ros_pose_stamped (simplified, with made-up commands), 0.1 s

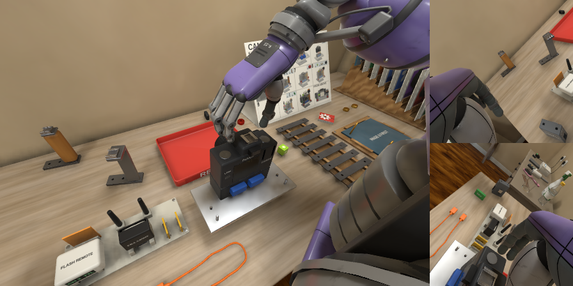R 276 -296 234, 4 -4 -100, 39 92 -2, 59, tips 15 9 124, 21 84 125, 4 84 125, -13 84 121. L 389 280 329, 0 0 -100, -77 64 0, 29, tips 15 -16 124, 15 -77 125, 7 -44 74, -10 -40 66. Base. Head -50 43. Camera 157 -64 434, 47 -56 -68, -77 -64 0
right_pose: {position: {x: 0.2761, y: -0.2962, z: 0.2341}, orientation: {x: 0.197, y: 0.980, z: -0.013, w: 0.025}}
right_gripper: {position: 0.0593}
right_thumb: {thumb_x: 0.0153, thumb_y: 0.0093, thumb_z: 0.1239}
right_index: {index_x: 0.0208, index_y: 0.0837, index_z: 0.1253}
right_middle: {middle_x: 0.0039, middle_y: 0.0836, middle_z: 0.1255}
right_ring: {ring_x: -0.0127, ring_y: 0.0836, ring_z: 0.1214}
left_pose: {position: {x: 0.3893, y: 0.2799, z: 0.3290}, orientation: {x: 0.422, y: -0.907, z: 0.000, w: 0.002}}
left_gripper: {position: 0.0295}
left_thumb: {thumb_x: 0.0147, thumb_y: -0.0160, thumb_z: 0.1242}
left_index: {index_x: 0.0151, index_y: -0.0774, index_z: 0.1250}
left_middle: {middle_x: 0.0067, middle_y: -0.0436, middle_z: 0.0737}
left_ring: {ring_x: -0.0101, ring_y: -0.0404, ring_z: 0.0661}
base: {forward: 0.0000, left: 0.0000, turn_left: 0.000}
head: {pan: -0.877, tilt: 0.750}

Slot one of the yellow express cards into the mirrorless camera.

right_pose: {position: {x: 0.3078, y: -0.2890, z: 0.2631}, orientation: {x: 0.261, y: 0.965, z: -0.010, w: 0.017}}
right_gripper: {position: 0.0588}
right_thumb: {thumb_x: 0.0153, thumb_y: 0.0097, thumb_z: 0.1239}
right_index: {index_x: 0.0208, index_y: 0.0835, index_z: 0.1252}
right_middle: {middle_x: 0.0039, middle_y: 0.0835, middle_z: 0.1255}
right_ring: {ring_x: -0.0128, ring_y: 0.0834, ring_z: 0.1214}
left_pose: {position: {x: 0.3894, y: 0.2799, z: 0.3290}, orientation: {x: 0.422, y: -0.907, z: 0.000, w: 0.002}}
left_gripper: {position: 0.0296}
left_thumb: {thumb_x: 0.0148, thumb_y: -0.0160, thumb_z: 0.1242}
left_index: {index_x: 0.0152, index_y: -0.0768, index_z: 0.1250}
left_middle: {middle_x: 0.0067, middle_y: -0.0432, middle_z: 0.0736}
left_ring: {ring_x: -0.0101, ring_y: -0.0404, ring_z: 0.0662}
